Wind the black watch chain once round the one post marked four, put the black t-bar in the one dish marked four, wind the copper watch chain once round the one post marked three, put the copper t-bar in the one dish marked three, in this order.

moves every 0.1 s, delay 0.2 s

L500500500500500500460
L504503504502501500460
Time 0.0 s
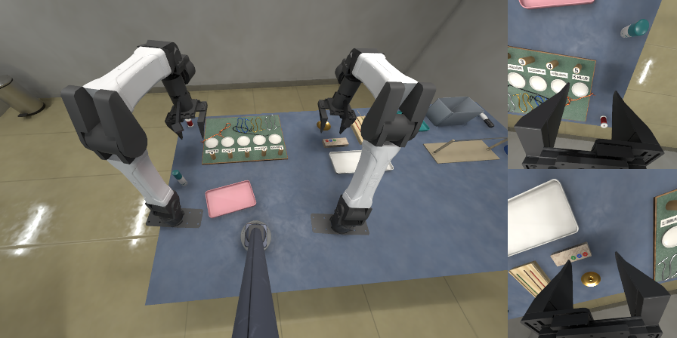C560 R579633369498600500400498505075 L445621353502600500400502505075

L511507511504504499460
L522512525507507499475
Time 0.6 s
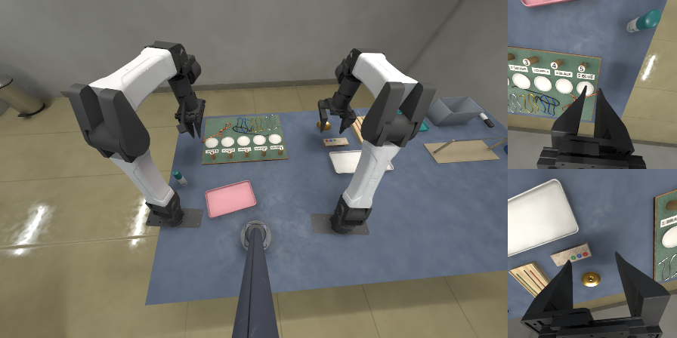C560 R579633369498600500400498505075 L453624359503600504401503513020

L569521566517517497500
L569520565518515496500
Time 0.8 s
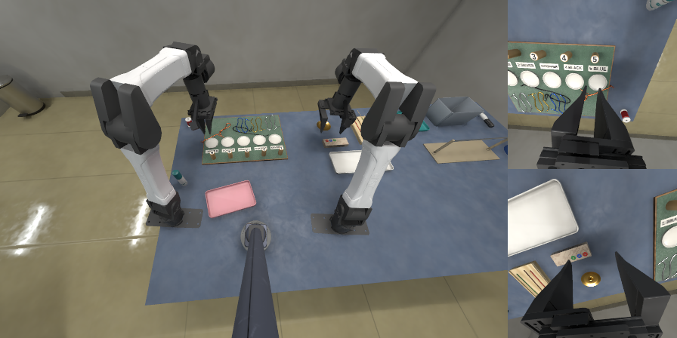C560 R579633369498600500400498505075 L462628367505599509402503521020

L567522565518514496500
L564523563517512496500
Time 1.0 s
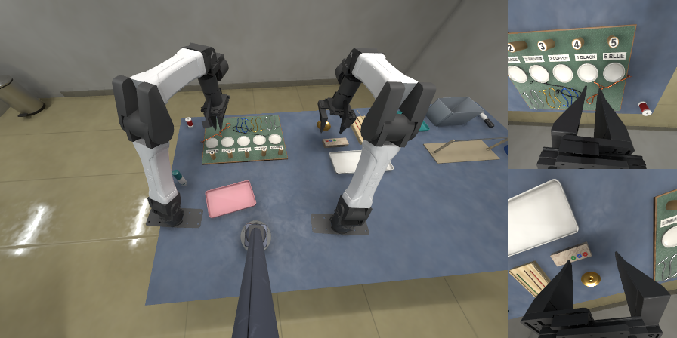C560 R579633369498600500400498505075 L472630376508598516404503529020

L562525562516511496500
L558524558515510496500
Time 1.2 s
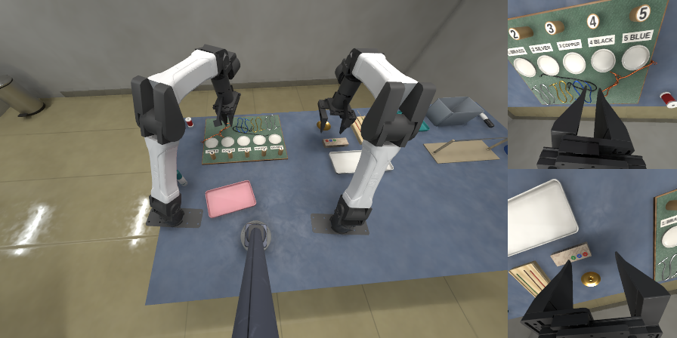C560 R579633369498600500400498505075 L482633384512597522406503534020

L553523552514508496500
L541526539510506498500
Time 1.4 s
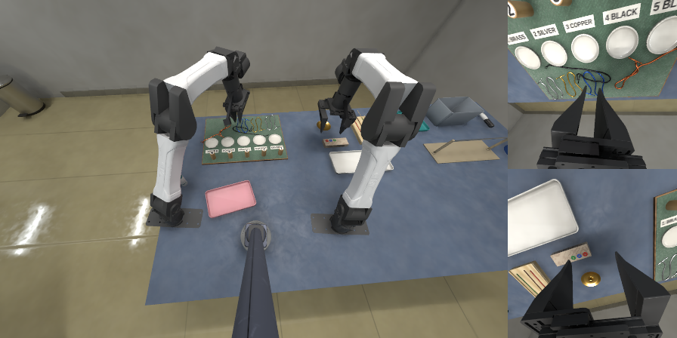C560 R579633369498600500400498505075 L490636392516595528408504539020

L526535524505505501500
L513540511501503503500
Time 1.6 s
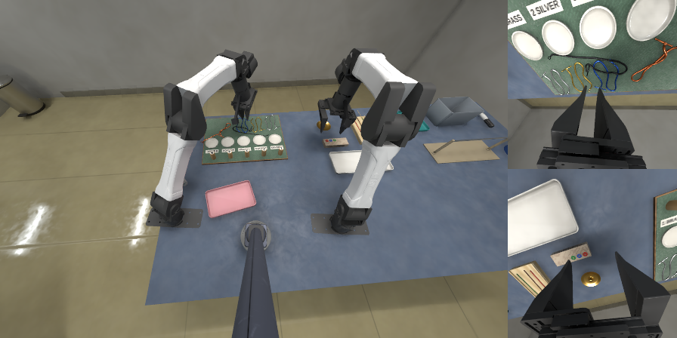C560 R579633369498600500400498505075 L498639399519592533409504542020

L504540504498502504500
L501535502498502504500
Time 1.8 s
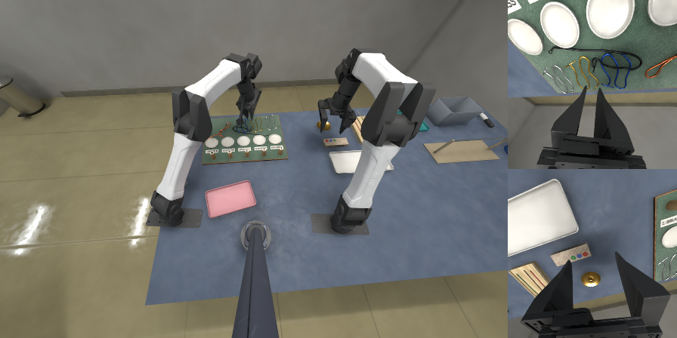C560 R579633369498600500400498505075 L500642400520592534410504543020

hold
L500523501
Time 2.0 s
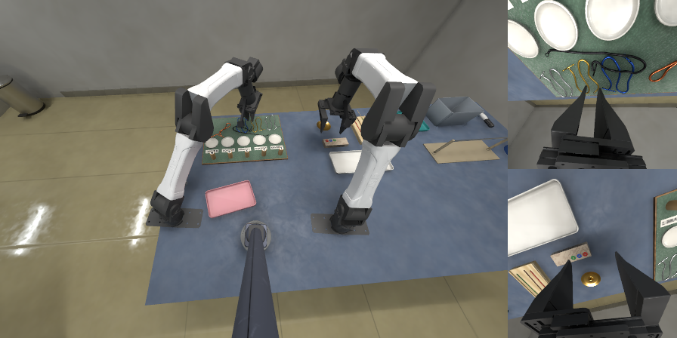C560 R579633369498600500400498505075 L500645401519592533410504543020

hold
hold
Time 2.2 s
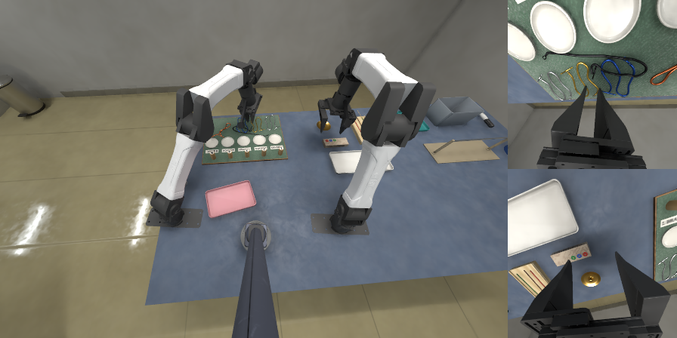C560 R579633369498600500400498505075 L500647401519593532410503543020

hold
hold
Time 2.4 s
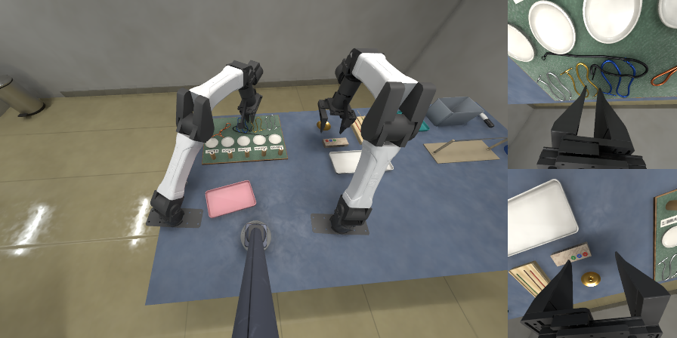C560 R579633369498600500400498505075 L500647401519593532410503543020

L502515503500496501496
L503516505501491500500
L503522504501487499500
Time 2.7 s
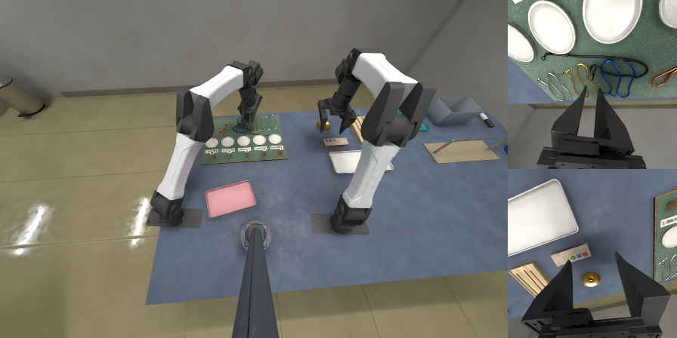C560 R579633369498600500400498505075 L500647401519593533410503543020

L502528502500486500500
L502528501500488500500
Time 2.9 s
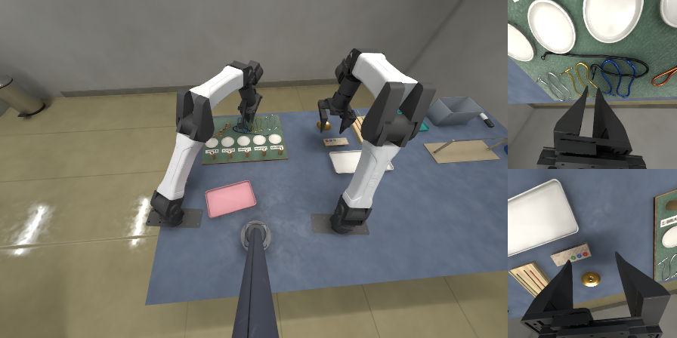C560 R579633369498600500400498505075 L501647401519592534409504541016

L503521502501491500500
L505516504
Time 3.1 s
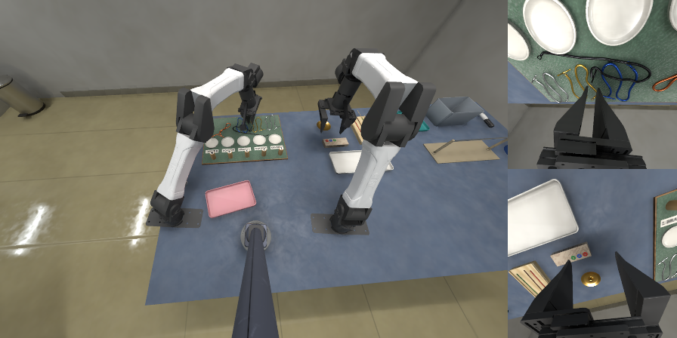C560 R579633369498600500400498505075 L500652401516593533407504536016

L504515504
L504515502
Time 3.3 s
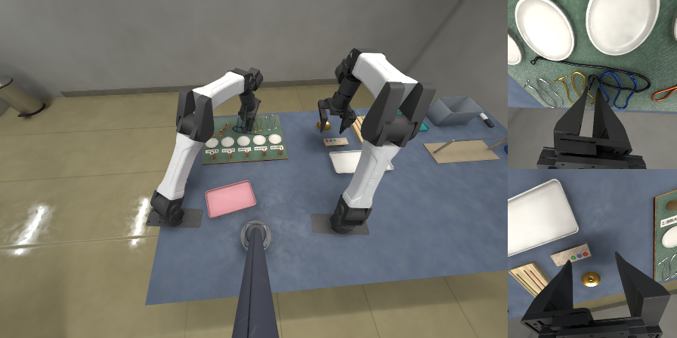C560 R579633369498600500400498505075 L500654401515593533405504532016

L504518502501497501500
L504520502
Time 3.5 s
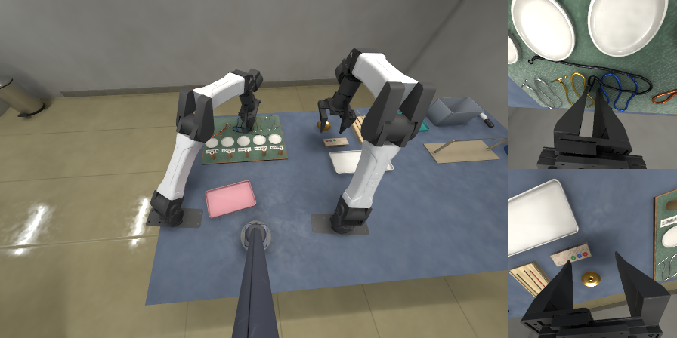C560 R579633369498600500400498505075 L500655401515593533405504531016

L503523501
hold
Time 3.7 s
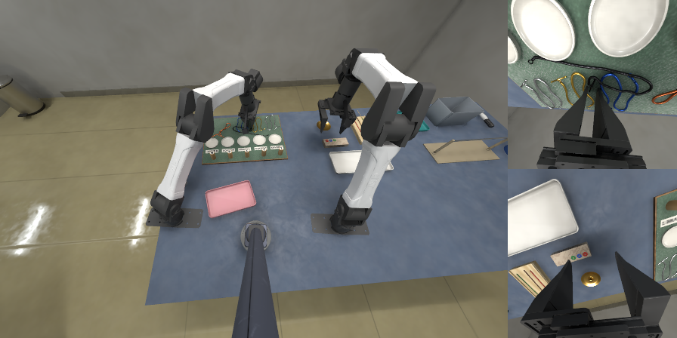C560 R579633369498600500400498505075 L500655401515593534405504531016

L503523501
hold
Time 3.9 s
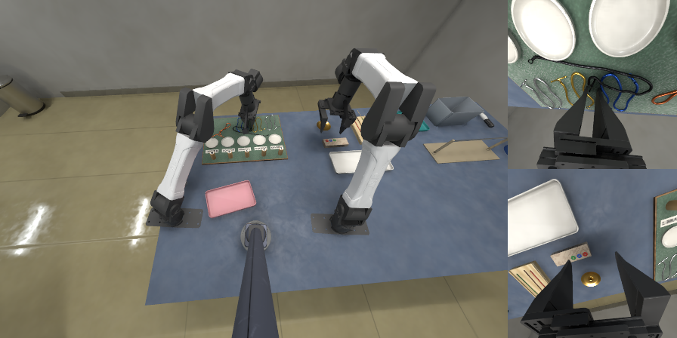C560 R579633369498600500400498505075 L500655401515593534405504530016

hold
hold
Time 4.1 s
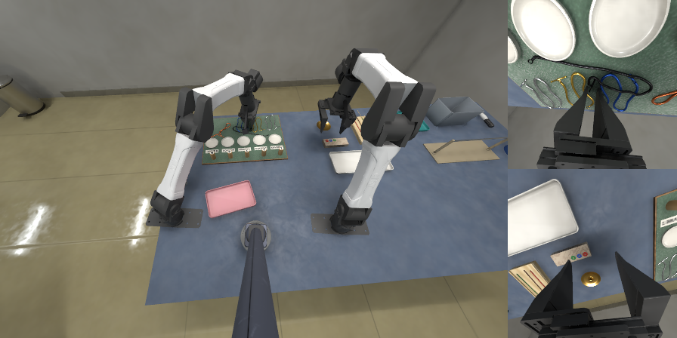C560 R579633369498600500400498505075 L500655401515593534405505530016

hold
hold
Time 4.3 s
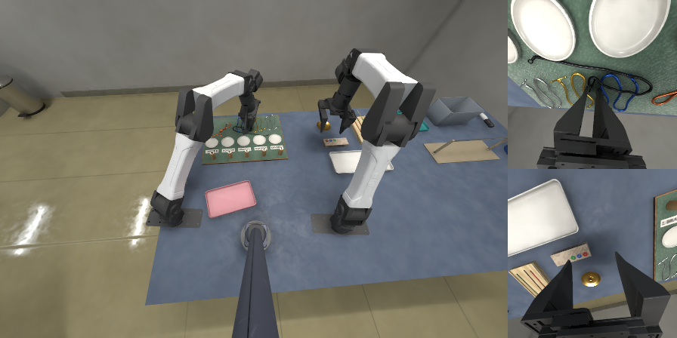C560 R579633369498600500400498505075 L500655401515593534405505530016

hold
hold
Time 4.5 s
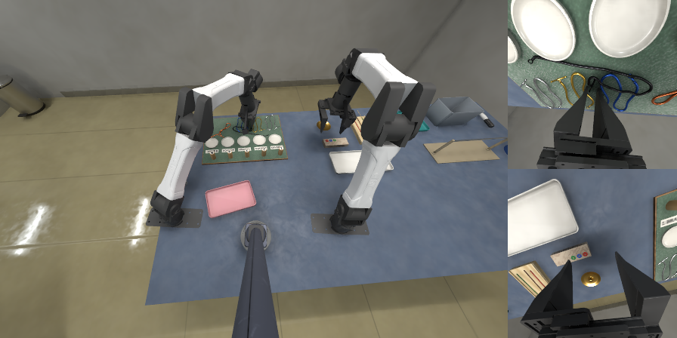C560 R579633369498600500400498505075 L500655401515593534405505530016

hold
hold
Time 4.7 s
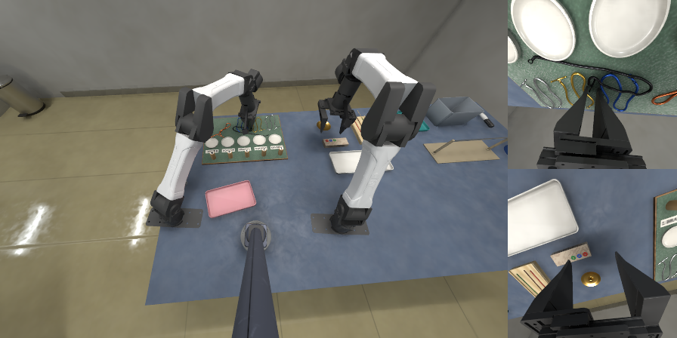C560 R579633369498600500400498505075 L500655401515593534405505530016

hold
hold
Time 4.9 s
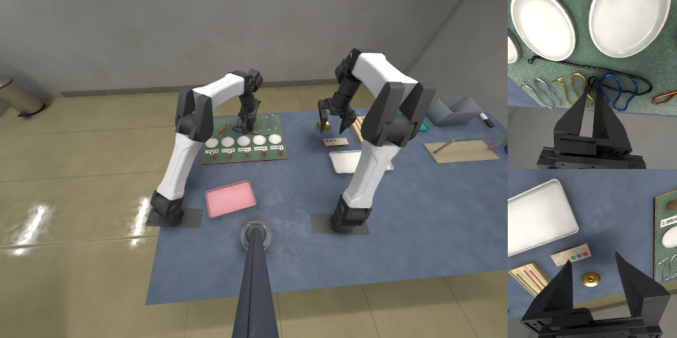C560 R579633369498600500400498505075 L500655401515593534405505530016

hold
L503523501500499502484
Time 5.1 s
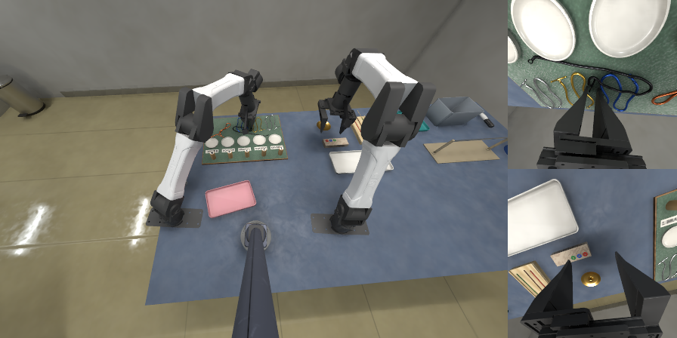C560 R579633369498600500400498505075 L500655401515593534405505530016

hold
hold
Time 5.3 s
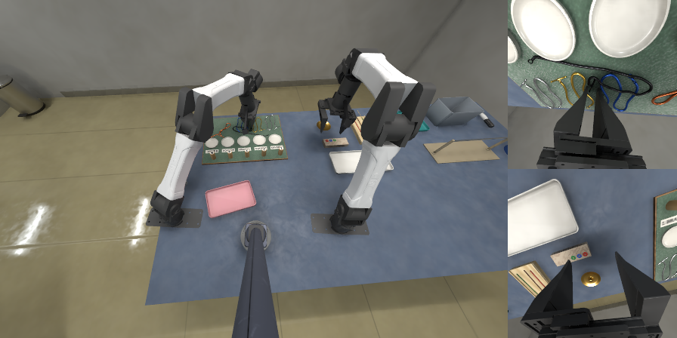C560 R579633369498600500400498505075 L500655401515593534405505530015

L498523501499498503500
L496518499498498503500
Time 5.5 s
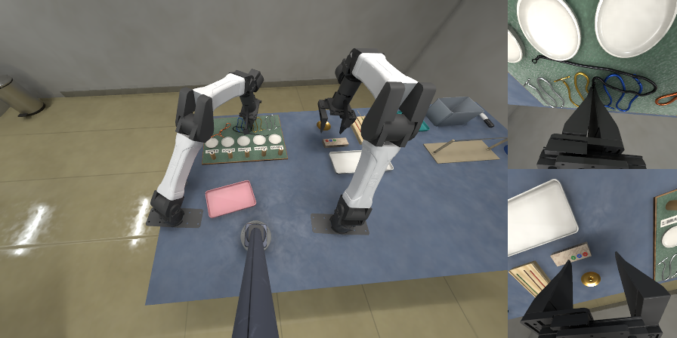C560 R579633369498600500400498505075 L501655401516592535405505531002

L493510494496498504500
L493503493
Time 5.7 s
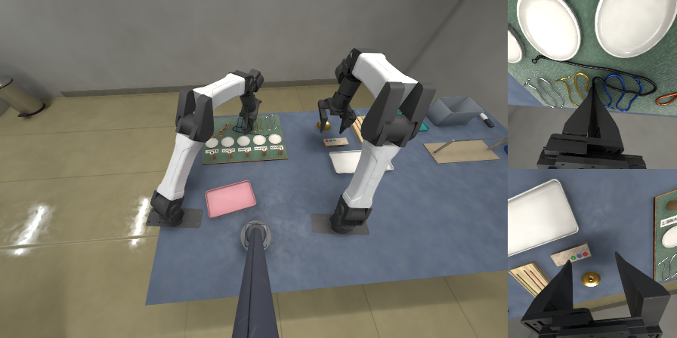C560 R579633369498600500400498505075 L501655401516592535405505531002

L494497495
L494496496497498504500
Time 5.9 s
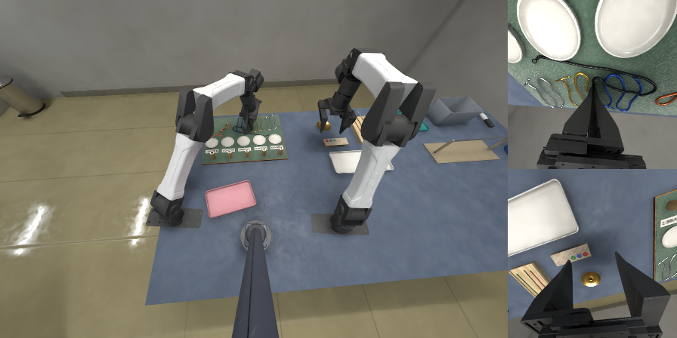C560 R579633369498600500400498505075 L501654401516592534405506531002

L496497498
hold
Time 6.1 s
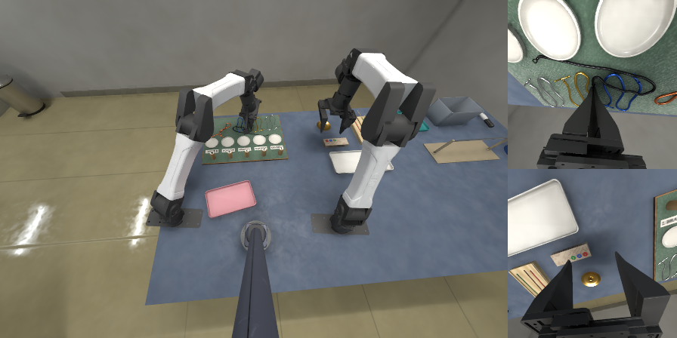C560 R579633369498600500400498505075 L501653400516593533405505530002

hold
hold
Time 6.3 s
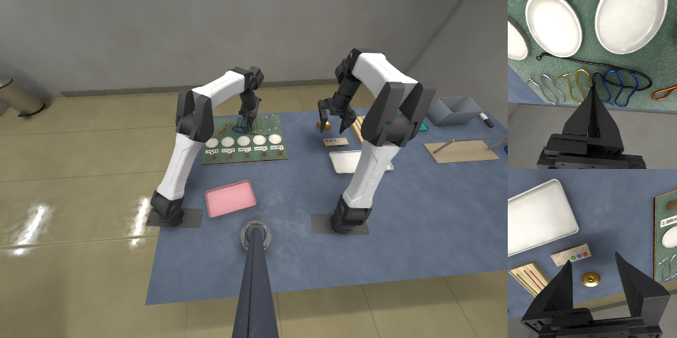C560 R579633369498600500400498505075 L501651401516593534405505530002

hold
hold
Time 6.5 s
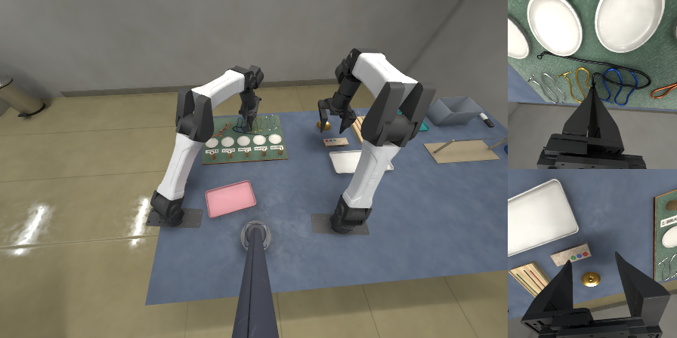C560 R579633369498600500400498505075 L501651400515593534405505530002

L502490502505498498507
L507470503511499494500
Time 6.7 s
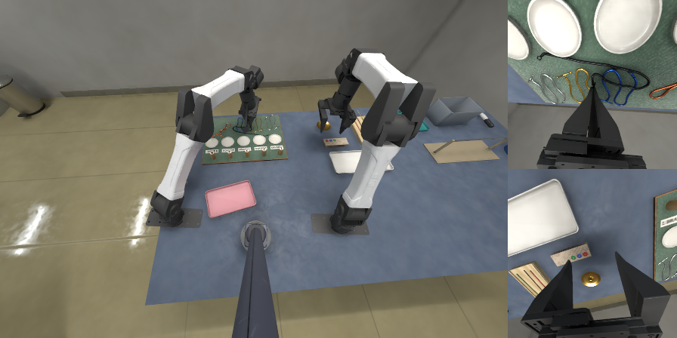C560 R579633369498600500400498505075 L501651400515593534405505530002

L512447499516501491500
L520417495521503488500
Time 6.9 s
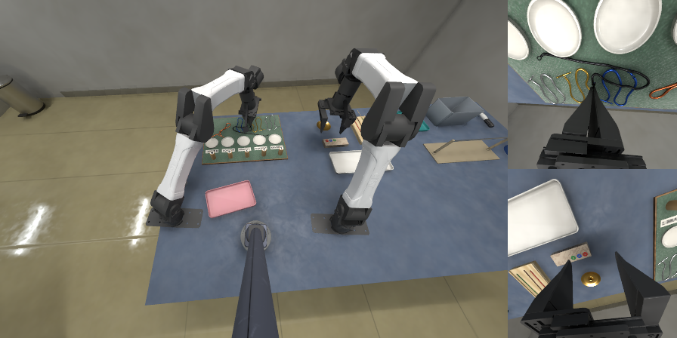C560 R579633369498600500400498505075 L501651400515593534405505530002

L533386494527506484500
L542369489530509481500
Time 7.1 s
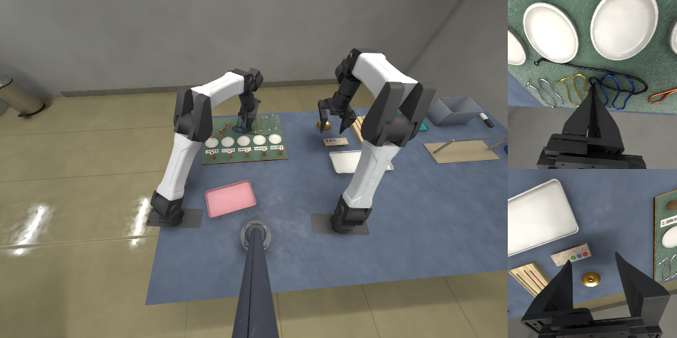C560 R579633369498600500400498505075 L500650398515593534405504530002

L545371482528511482500
L543379477525512483500
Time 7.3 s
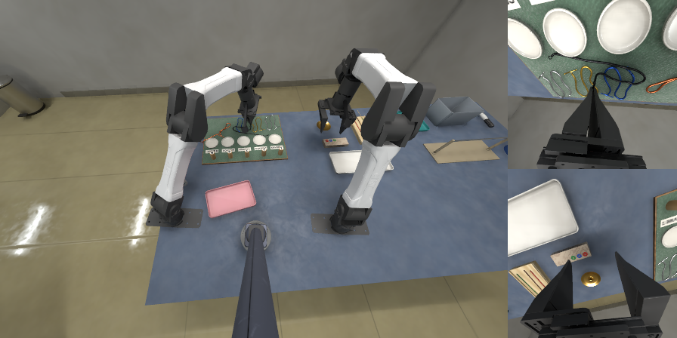C560 R579633369498600500400498505075 L504635397523587544406507534002

L540383481525510483500
L533382484527509481500
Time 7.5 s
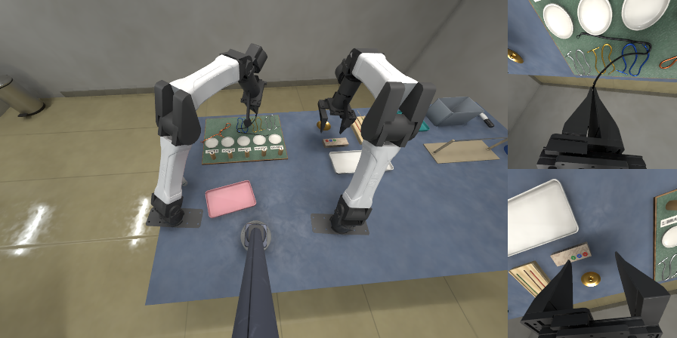C560 R579633369498600500400498505075 L511618394533578553409511540002

L520380485527506480500
L508378487528504479500
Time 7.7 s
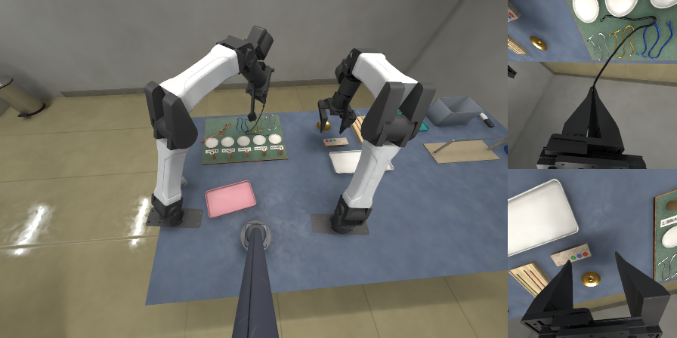C560 R579633369498600500400498505075 L518603392543568559413514547002

L492380488527501479500
L477391485523499482500
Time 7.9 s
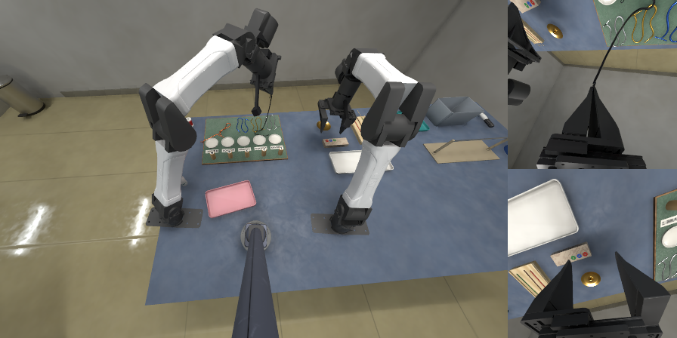C560 R579633369498600500400498505075 L522591390549560563415516551002

L462419480515497489500
L451448476507496497500
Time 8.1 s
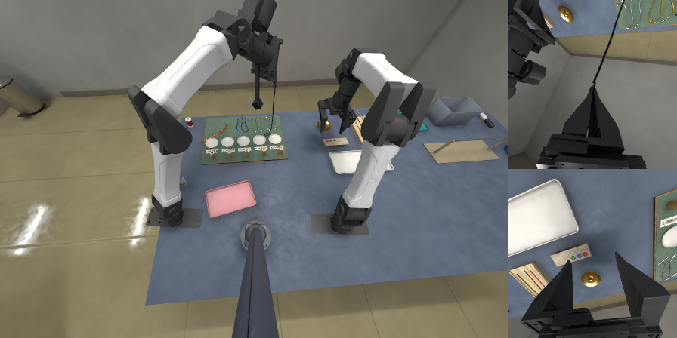C560 R579633369498600500400498505075 L522577388555548569417518553002

L445474471500495503500
L438496467494494508500
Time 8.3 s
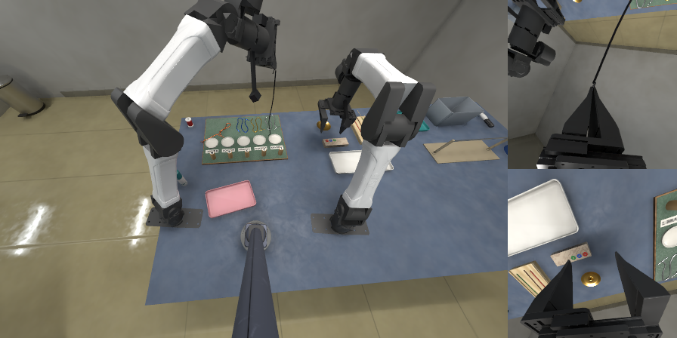C560 R579633369498600500400498505075 L518565385557539572418520554002

L431511458489493511500
L426515450488493511500
